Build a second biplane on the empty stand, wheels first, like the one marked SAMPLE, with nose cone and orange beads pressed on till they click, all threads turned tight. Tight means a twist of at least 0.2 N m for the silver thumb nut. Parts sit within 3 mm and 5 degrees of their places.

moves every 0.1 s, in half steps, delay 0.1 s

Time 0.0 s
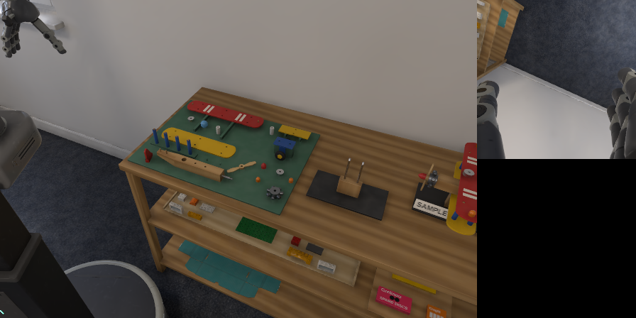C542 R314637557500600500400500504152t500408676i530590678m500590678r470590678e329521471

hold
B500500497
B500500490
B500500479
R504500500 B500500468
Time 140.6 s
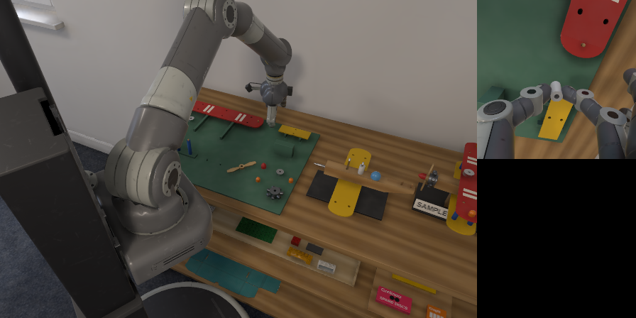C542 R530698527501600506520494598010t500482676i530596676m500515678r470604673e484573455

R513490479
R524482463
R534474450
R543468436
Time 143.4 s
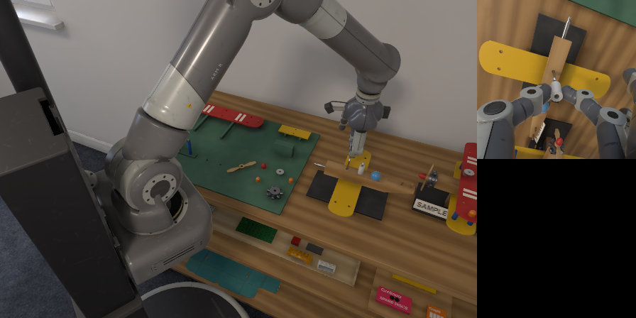C542 R582668450501600506519494598010t500482676i530595676m500515678r470604673e504545414

R500518500
R500516500
R500512500
R500508500
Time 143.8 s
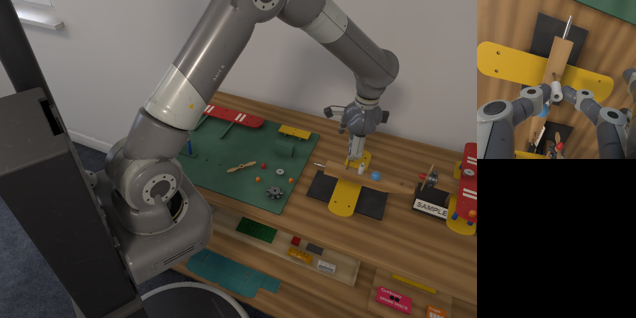C542 R582672450501600506520494598010t500482676i530595676m500515678r470604673e506546415

R500504500
R500502500
hold
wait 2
R500500500
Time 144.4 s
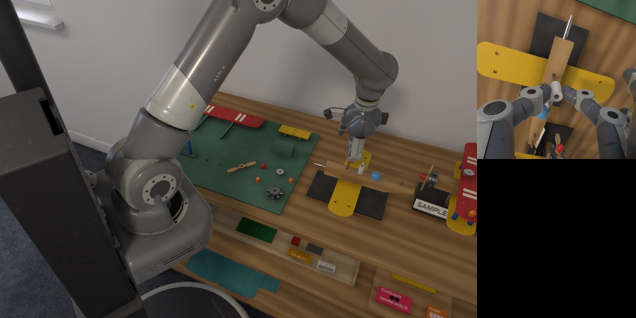C542 R582673450501600506520494598010t500482676i530595676m500515678r470604673e506547415

R500502500
R500504500
R500506500
R500506500
R500506500
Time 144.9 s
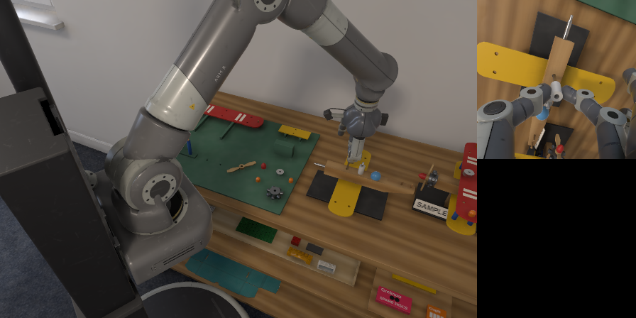C542 R582674450501600506520494598010t500482676i530595676m500515678r470604673e507547415

R500504500
R500502500
hold
hold
R500502500
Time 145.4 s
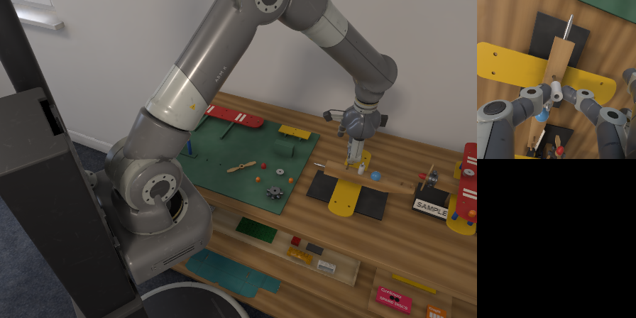C542 R582675450501600506520494598010t500482676i530595676m500515678r470605673e507548416

R500504500
R500508500
R498510498
R498516498
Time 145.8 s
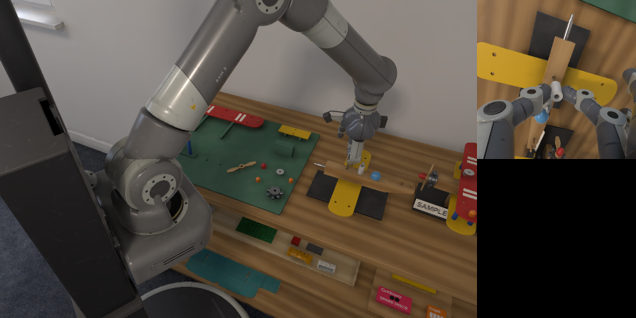C542 R582676450501600506519494598010t500482676i530595676m500515678r470605672e507548416

R500520500
R500522500
R500522500
R500518500
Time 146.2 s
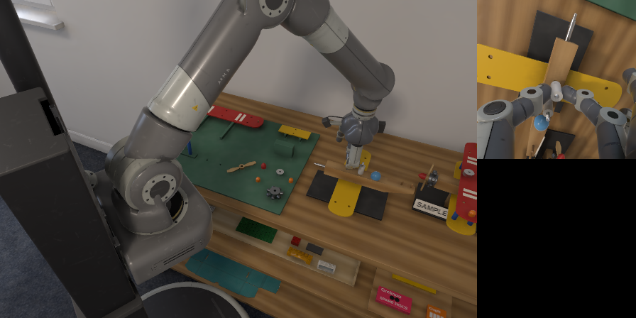C542 R582681450501600506519494598010t500482676i530595676m500515678r470605672e509550417

R500512500
R500508500
hold
hold
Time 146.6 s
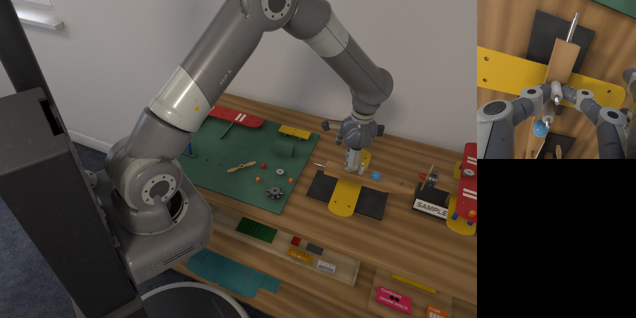C542 R582683450501600506520494598010t500482676i530595676m500515678r470605672e510551417

hold
Rt500508497m500489496r500502498
Rt500503499m500496499r500501499
Rt500499500m500501500r500501500
Rt500498500m500502500
Rt500496500m500503500r500503498
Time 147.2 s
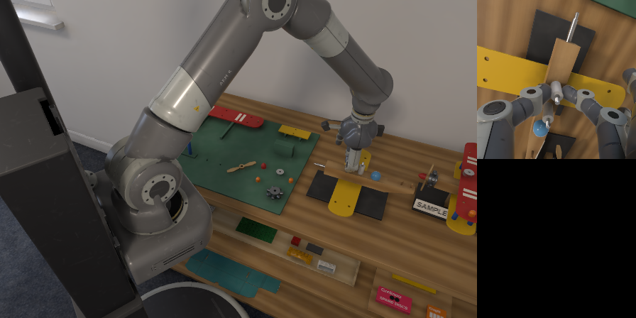C542 R582683450501600506520494598012t500481676i530595676m500517678r470603674e510551417

Rt500495500m500504500
Rt500494500i500514493m500506500r500510493
Rt500496500i500520489m500504500r500513491
Ri500520488r500512491
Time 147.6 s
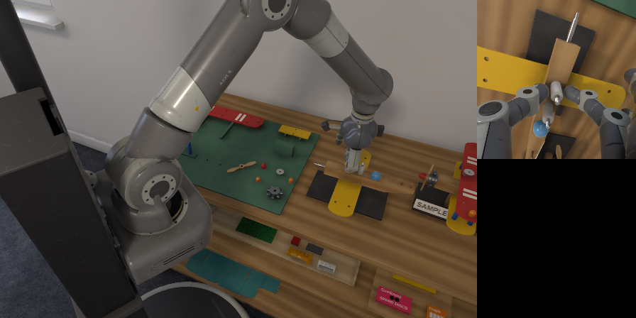C542 R582683450501600506520494598022t500476676i530601673m500521678r470608670e510551417

Ri500516489r500511491
Ri500511491r500509493
R500496500i500508493
R500490500r500504496
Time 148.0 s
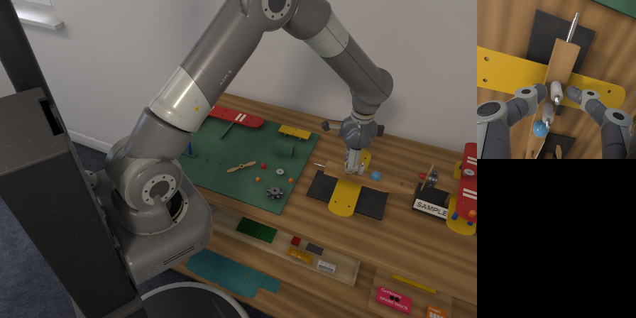C542 R582683450501600506520494598024t500475676i530621660m500522678r470622660e510551417

R494482500i500503497r500502498
R486474501500498500500i500503497
R468474508500496500500i500503497
R449478518500494500500i500503497
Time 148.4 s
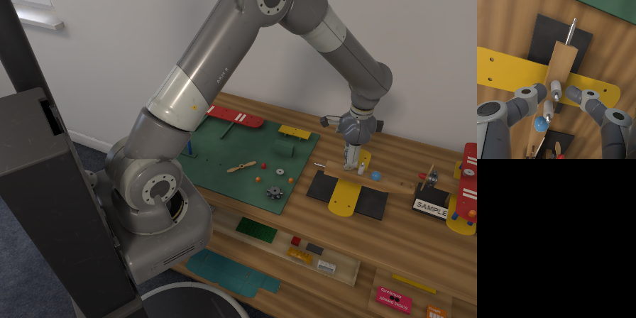C542 R580679450502600506519493598024t500475676i530619662m500522678r470624657e508549416

R429488527500492500500i500503497
R412498532500490500500i500503497e449472510
R404504535500488500500
R400504537498488500500
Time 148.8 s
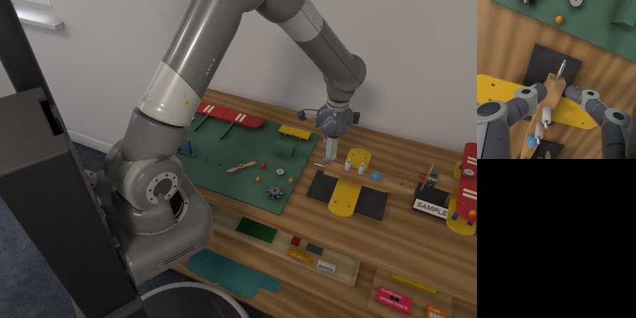C542 R563677457502600507512493599024t500475676i530616664m500522678r470625657e498542416

R400506535498488502500i500506495
R400506535500488502500i500506495
R402506535500488500500
R402506535500488500500i500505496
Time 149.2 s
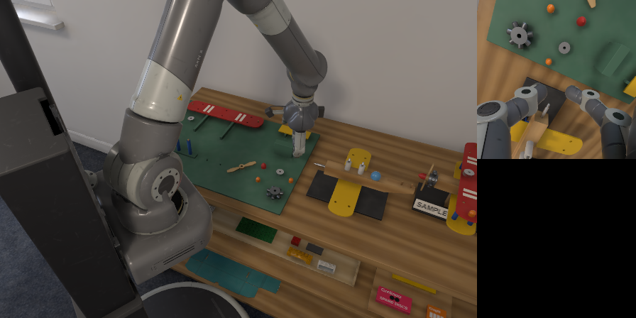C542 R540678465501600507503493600024t500475676i530618663m500522678r470625657e488538418

R400506537500488502500i500505496
R402506537500490502500i500505496
R402506535500490500500i500504496
R400506535500488500500i500503497
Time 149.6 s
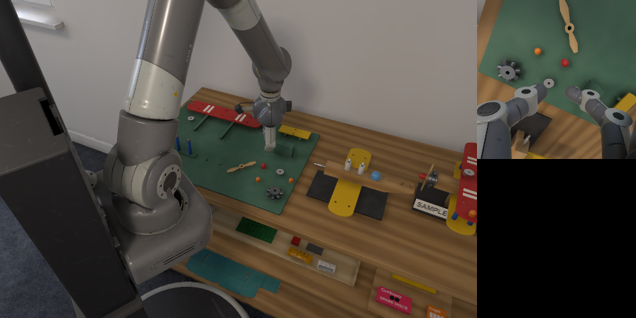C542 R518679473500600506494494600024t500475676i530622659m500522678r470625657e479535419

R400506535500488502500
R402506537500488502500
R402506535502488500500
R400506535502488500500e455502516
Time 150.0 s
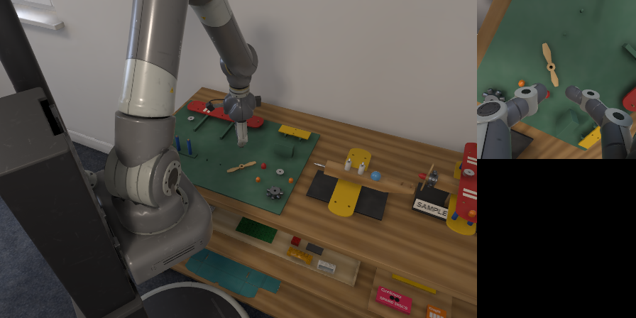C542 R496681481500600507485493599024t500475676i530624657m500522678r470625657e470534422

R400506535500488502500
R402506537500488502500
R402506537500488500500
R402506535500488500500
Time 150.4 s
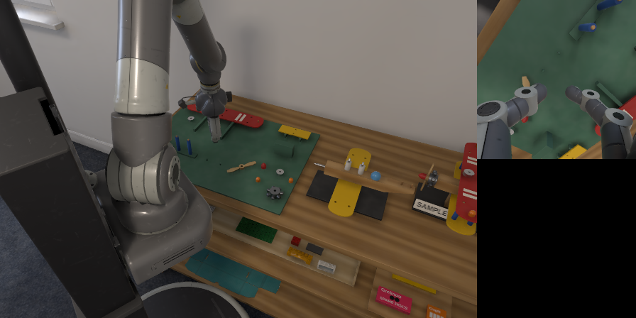C542 R474682489499600507476493597024t500475676i530624657m500522678r470625657e461535426

R412504532502490502500
R429504525502492502500
R447502517500494500500
R465502512500496500500
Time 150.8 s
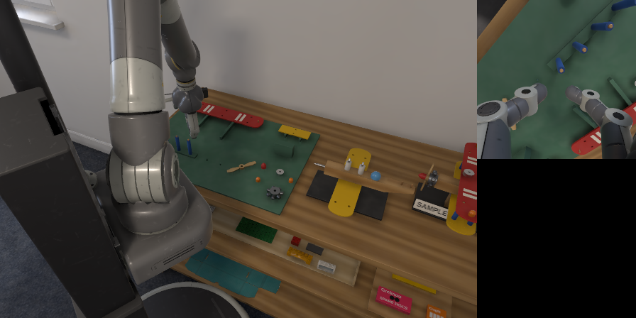C542 R457683495498600507470493595024t500475676i530624657m500522678r470625657e453537429

R486502507
R498500502
hold
hold
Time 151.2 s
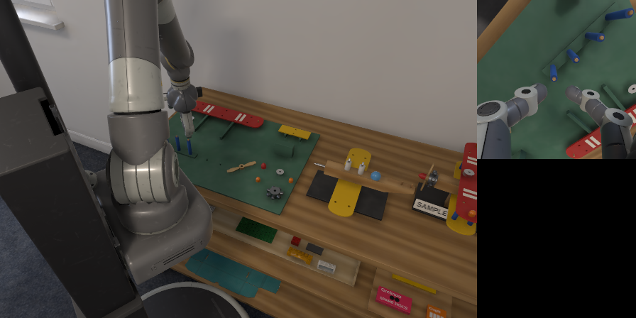C542 R452684497498600507468493594024t500475676i530624657m500522678r470625657e450538431

R500506500
R502512500
R502524500
R500534500
R500542500
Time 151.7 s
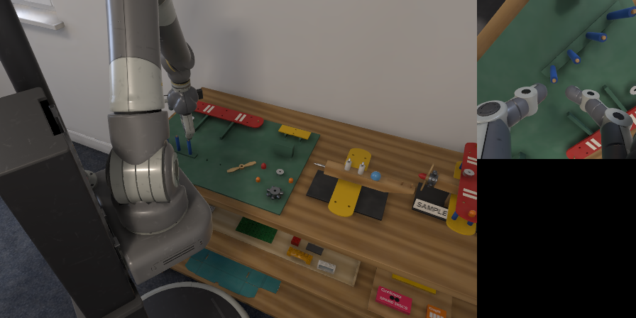C542 R453687497498600507468493594024t500475676i530624657m500522678r470625657e451539432

R500546500
R500546498
R500542498
R500536500
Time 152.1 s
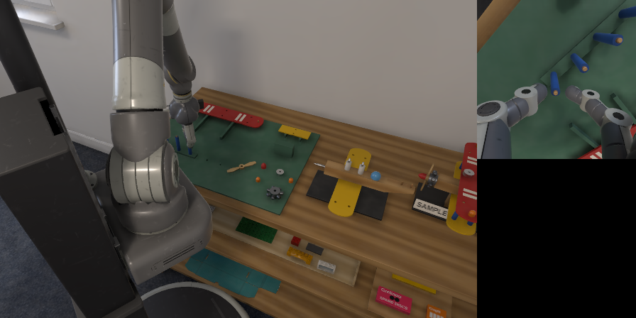C542 R453697497498600506468493595024t500475676i530624657m500523678r470625657e451545439

R500528500
R500518498
R500508498
hold
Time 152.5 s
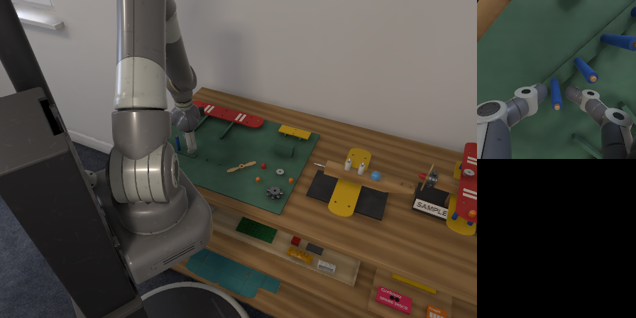C542 R452703497498600507468493594024t500475676i530624657m500523678r470625657e452548443

hold
R500500500t500504500m500495500
Rt500505500m500494500
Rt500505500
Rt500505500m500494500
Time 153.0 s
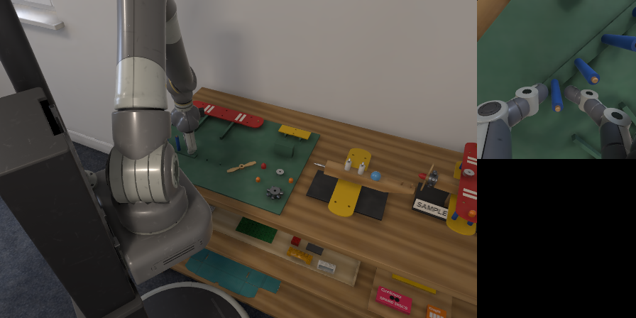C542 R452704497498600507468493594019t500477676i530624657m500519678r470625657e452549444

Rt500505500m500494500
Rt500505500m500494500
Rt500501500m500498499
Rt500504498i500498502m500492496r500498502
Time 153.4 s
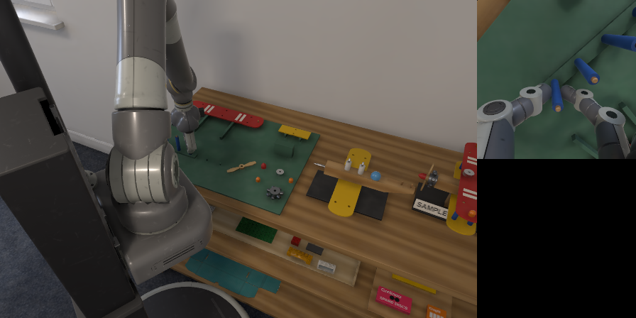C542 R452704497498600507468493594010t500481676i530624657m500515679r470625657e452549444

Rt500508496i500493506m500486493r500494505
Rt500511495m500482492r500493506
Ri500492506r500492506
R500496500t500511496i500492506r500492506
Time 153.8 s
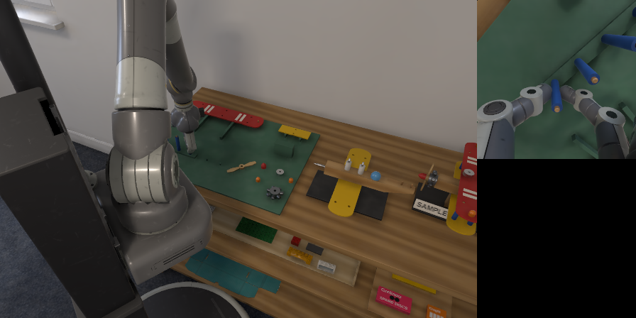C542 R452704497498600507468493594008t500482675i530620661m500513678r470620661e452549444

R500492500i500492506r500492506
R500482500i500492505r500492505
R500472500i500492505r500492505
R500466500i500492505r500492505
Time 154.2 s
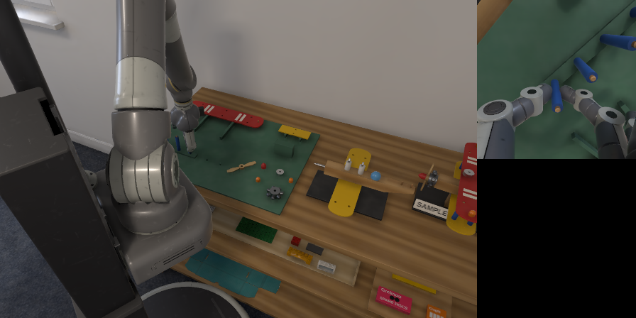C542 R452702497498600507468493594007t500483675i530611668m500513678r470611667e452547442

R500466498i500492505r500492505
R502474500i500492505r500492505e493486482
R500484500i500494503r500492504
R498492502
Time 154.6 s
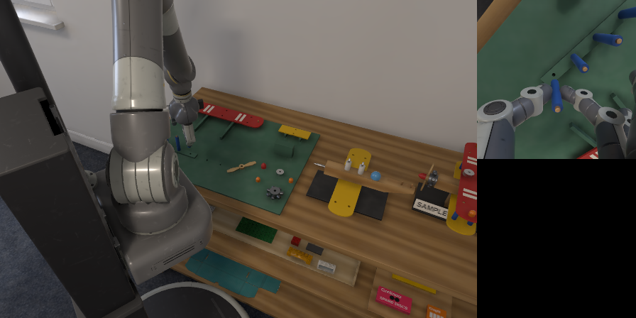C542 R453695497498600507468493594007t500483675i530601674m500513678r470602673e451543438

R500496500
Ri500498501r500497501
hold
R502500500
R514498499
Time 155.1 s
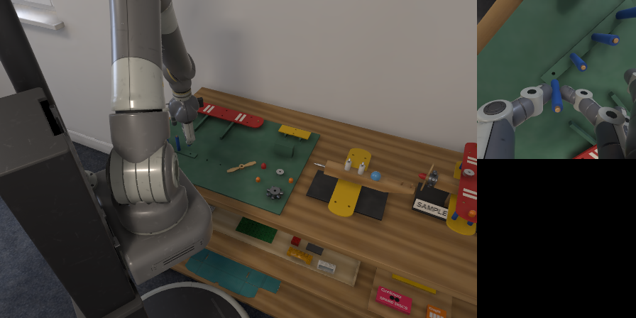C542 R452694497498600507468493594007t500483675i530597676m500513678r470595676e451543437

R528496495500502500500
R549494490500506500500
R569492487500508500500
R587488486500508500500
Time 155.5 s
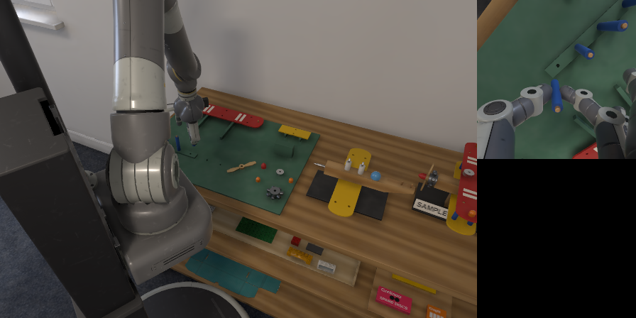C542 R459693496498600507470493595007t500483675i530596676m500513678r470594676e454542436

R599488483500510500500
R603488481500510500500
R605488483500510500500
R605488483498510500500
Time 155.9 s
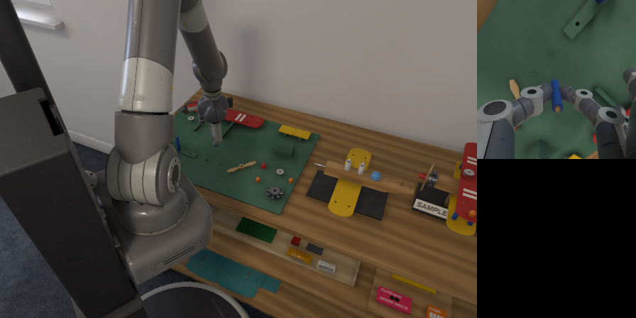C542 R480690492498600507477493597007t500483675i530596676m500513678r470594676e465541433

R603488483498510500500
R603488483500512500500
R603488481500512498500
R603488483500510498500e536506494
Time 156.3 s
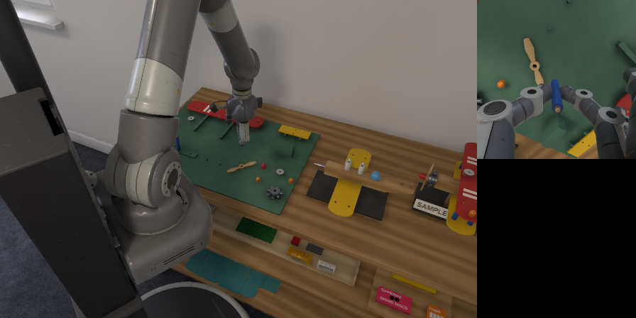C542 R503688489499600507485493599007t500483675i530596676m500513678r470594676e476541430

R603488483500510500500e538510496
R603490483500510500500
R605490481500510498500
R603490483500510498500
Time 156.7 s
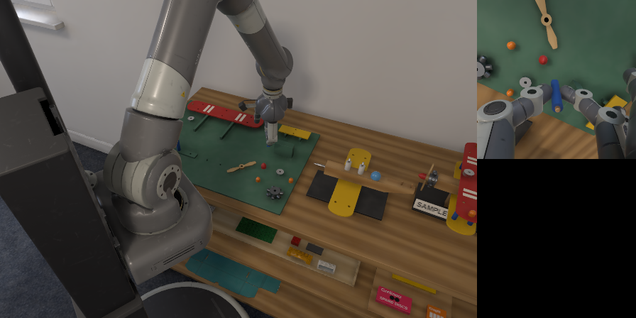C542 R526685485499600507493493600007t500483675i530596676m500513678r470594676e485543428

R603488483500510500500
R605490483500510500500
R605492483500512498500
R603492481500512498500
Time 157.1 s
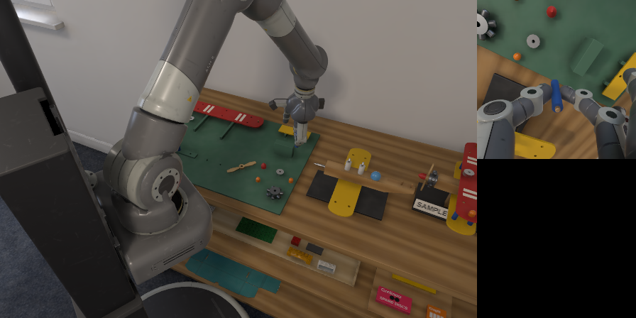C542 R547683481500600506499494600007t500483675i530596676m500513678r470594676e495547427

R603492483500510500500
R603494483502510500500
R603496483502510498500
R603496483500510498500
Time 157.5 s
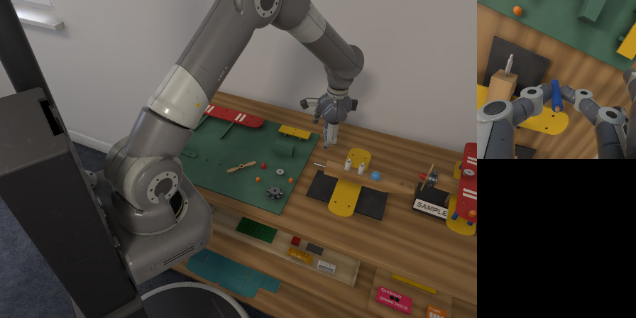C542 R573681477500600506509494599007t500483675i530596676m500513678r470594676e506555426

R601500483500510500500
R591506484500508500500
R577508486500508498500
R553506491
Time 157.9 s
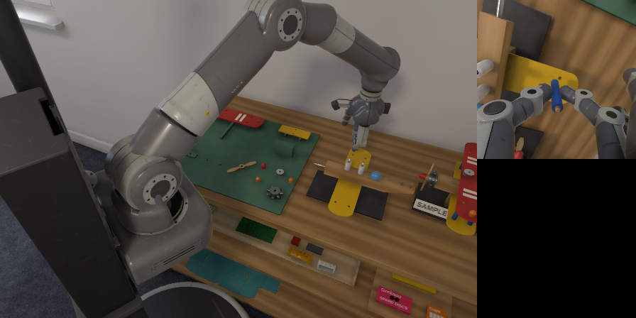C542 R593681473500600506516494599007t500483675i530596676m500513678r470594676e518566426

R532506496502504498500
R516504499
hold
R498500500
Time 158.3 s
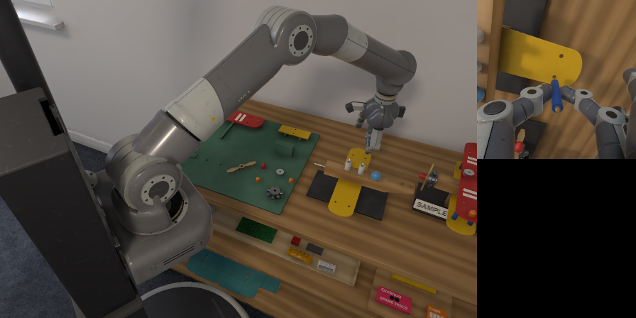C542 R603683471501600506519493598007t500483675i530596676m500513678r470594676e523572425

R498500500
hold
R500504500
R500508500
